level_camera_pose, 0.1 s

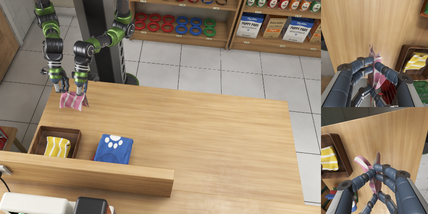R -445 1199 894, 11 99 -12, 16 10 98, 0, tips 0 -5 141, 12 6 144, -12 7 144. L -354 1198 881, -13 99 -9, -11 -10 -99, 1, tips 0 8 143, 12 -10 145, -12 -9 144. Base. Camera 1356, 3 83 56, 100 -4 0
R389800473511599488516510598000t500500500i500500500m500500500 L412800470487599491489490401001t500500500i500500500m500500500 B500500500

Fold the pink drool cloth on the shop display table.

Rt500512494i500490496m500490495 L412800470487599491489490401000t500486494i500512495m500510495
